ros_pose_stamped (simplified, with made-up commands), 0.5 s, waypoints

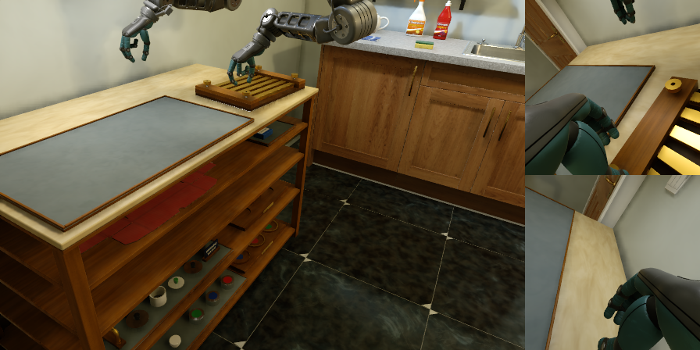R 384 -222 976, 0 0 -100, 100 -1 0, 26, tips 15 27 124, 24 67 125, 6 67 125, -10 40 66. L 84 -5 919, -1 -5 -100, -100 7 0, 42, tips 15 -18 125, 23 -75 125, 6 -75 125, -10 -40 66. Base. Camera 751 1143 1295, -49 -72 -50, -84 54 5
right_pose: {position: {x: 0.3842, y: -0.2221, z: 0.9764}, orientation: {x: -0.709, y: -0.705, z: -0.003, w: 0.001}}
right_gripper: {position: 0.0256}
right_thumb: {thumb_x: 0.0154, thumb_y: 0.0266, thumb_z: 0.1242}
right_index: {index_x: 0.0236, index_y: 0.0668, index_z: 0.1255}
right_middle: {middle_x: 0.0060, middle_y: 0.0675, middle_z: 0.1250}
right_ring: {ring_x: -0.0101, ring_y: 0.0400, ring_z: 0.0662}
left_pose: {position: {x: 0.0842, y: -0.0046, z: 0.9194}, orientation: {x: 0.680, y: -0.733, z: 0.018, w: 0.021}}
left_gripper: {position: 0.0419}
left_thumb: {thumb_x: 0.0154, thumb_y: -0.0182, thumb_z: 0.1245}
left_index: {index_x: 0.0235, index_y: -0.0754, index_z: 0.1254}
left_middle: {middle_x: 0.0063, middle_y: -0.0748, middle_z: 0.1253}
left_ring: {ring_x: -0.0101, ring_y: -0.0402, ring_z: 0.0658}
base: {forward: 0.0000, left: 0.0000, turn_left: 0.000}

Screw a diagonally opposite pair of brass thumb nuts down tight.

right_pose: {position: {x: 0.3839, y: -0.2219, z: 0.9763}, orientation: {x: -0.709, y: -0.705, z: -0.002, w: 0.000}}
right_gripper: {position: 0.0260}
right_index: {index_x: 0.0237, index_y: 0.0670, index_z: 0.1255}
right_middle: {middle_x: 0.0060, middle_y: 0.0668, middle_z: 0.1255}
right_ring: {ring_x: -0.0101, ring_y: 0.0399, ring_z: 0.0656}
left_gripper: {position: 0.0420}
left_thumb: {thumb_x: 0.0152, thumb_y: -0.0183, thumb_z: 0.1245}
left_index: {index_x: 0.0236, index_y: -0.0757, index_z: 0.1254}
left_middle: {middle_x: 0.0062, middle_y: -0.0751, middle_z: 0.1249}
left_ring: {ring_x: -0.0100, ring_y: -0.0405, ring_z: 0.0657}
base: {forward: 0.0000, left: 0.0000, turn_left: -0.285}
